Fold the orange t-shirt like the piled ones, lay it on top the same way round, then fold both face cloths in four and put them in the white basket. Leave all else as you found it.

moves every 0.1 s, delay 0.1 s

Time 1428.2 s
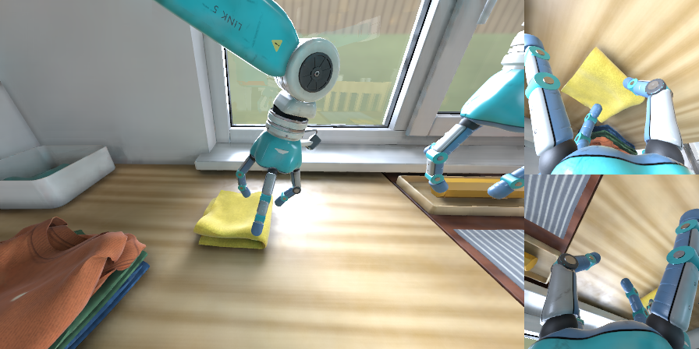C530 R564532300499600500402500521045t500470623i596500609m500529623r407500611e628460270 L501554322476597504596524486047t500530623i596500608m500470624r404500608e454468297 E500530

L498516499
L499508499
hold
hold
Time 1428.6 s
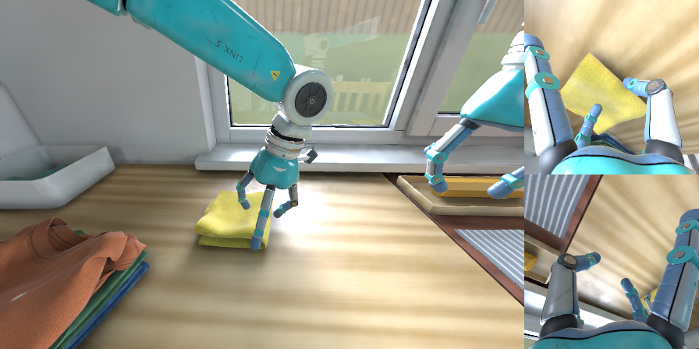C530 R564532300499600500402500521045t500470623i596500609m500529623r407500611e628460270 L501560322476597504596524486047t500530623i596500608m500470624r404500608e455473296 E500530

hold
L500501499
L500504499
L500506499
L500505499
L500503499500499501500
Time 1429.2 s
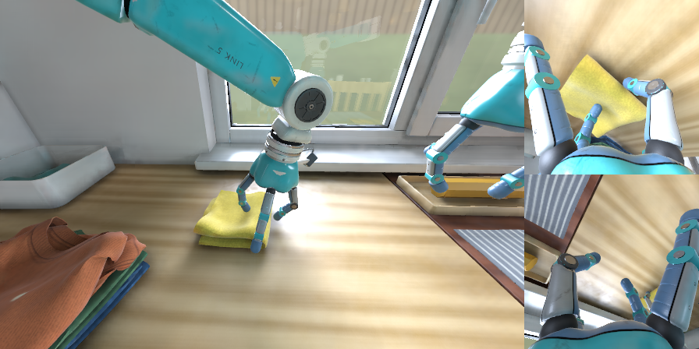C530 R564532300499600500402500521045t500470623i596500609m500529623r407500611e628460270 L501562322476597504596524486047t500530623i596500608m500470624r404500608e455475296 E500530

hold
L500499499500500500500
hold
hold
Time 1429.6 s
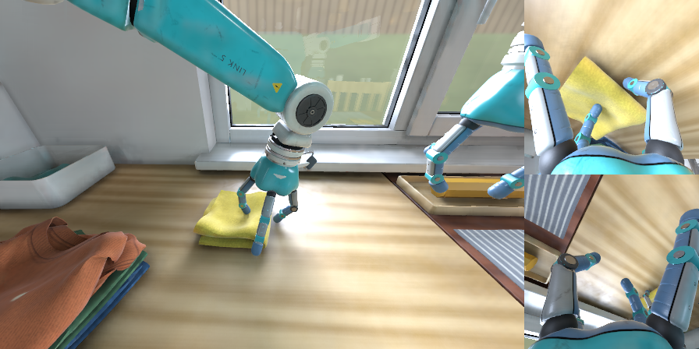C530 R564532300499600500402500521045t500470623i596500609m500529623r407500611e628460270 L501563322476597504596525487047t500530623i596500608m500470624r404500608e456476296 E500530

L500501499
L500503499m500499499
L500503499
Lt500501500
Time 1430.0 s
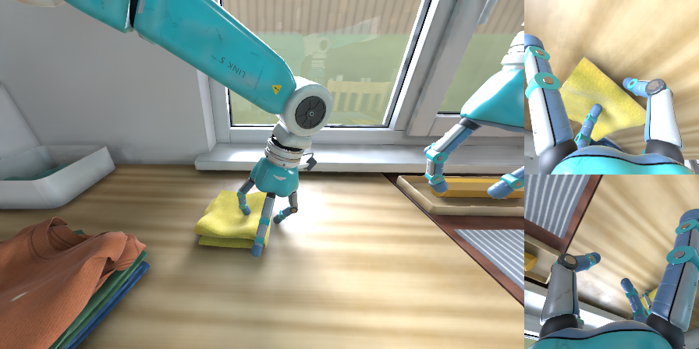C530 R564532300499600500402500521045t500470623i596500609m500529623r407500611e628460270 L501564322476597504596524486047t500530623i596500608m500470623r404500608e456476296 E500530

L499501500
L499501500500500500500
Lt500503501
hold
hold
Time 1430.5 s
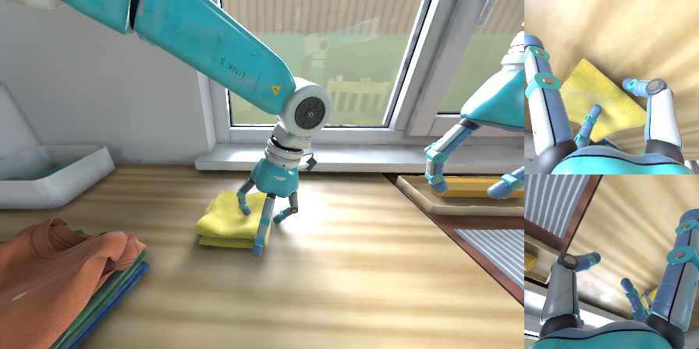C530 R564532300499600500402500521045t500470623i596500609m500529623r407500611e628460270 L501564322477597504596524486047t500529623i596500608m500469623r404500608e456476296 E500530

Lt500501501m500502501
L498501500500500501500t500496499i499500501m500507498r501500501
L497501500500500502500t500490497i497500503m500516495r504500504
L497501499500500503500t500483494i494500505m500524490r505500504
L498500499501500503500t500482492i493500505m500525488r505500504
L499499499501500502500t500487494i494500504m500519491r505500504
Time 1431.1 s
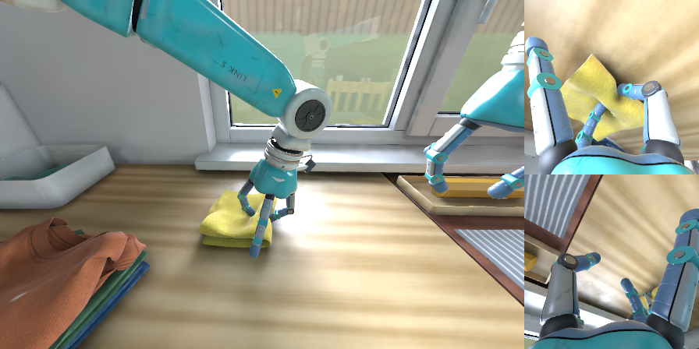C530 R564532300500600500402500521045t500470623i596500609m500529623r407500611e628460270 L500565322474596503595526486019t500517619i592500612m500485617r408500612e456477296 E500530

L498500500501500502500t500493498i495500504m500510497r505500504
L498500500500500503500t500496500i494500504m500505499r506500504
L498500500500500504500m500505499r506500504
L498501500501500504500t500496500i495500503m500504500r506500504
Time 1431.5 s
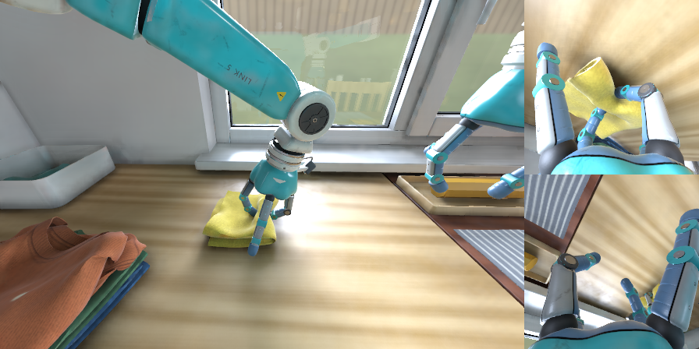C530 R564532300499600500402500521045t500470623i596500609m500529623r407500611e628460270 L500565322470595504594530486012t500514619i585500617m500489617r414500616e458477295 E500530

L497501500501500503500t500496500i495500503m500503501r506500503
L497501500500500504500t500498501i495500503m500501502
L497502500500500505500i497500501r502500501
L497502499501500505500i499500500m500501501r502500501
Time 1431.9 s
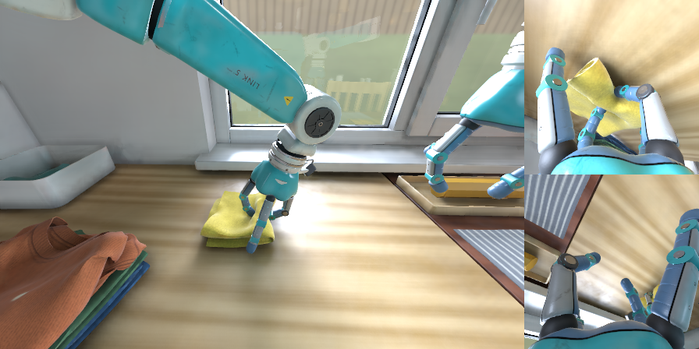C530 R564532300500600500402500521045t500470623i596500609m500529623r407500611e628460270 L499565323465593505593536487014t500514621i579500620m500487620r420500620e460478294 E500530

L496501499501500505500t500497499i501500499m500503499r499500500
L496501500500500505500t500493497i502500499m500510495r499500499e503510497
L497502500500500504500t500488494i501500500m500518490r500500499
Lt500486492i498500501m500521487r501500500
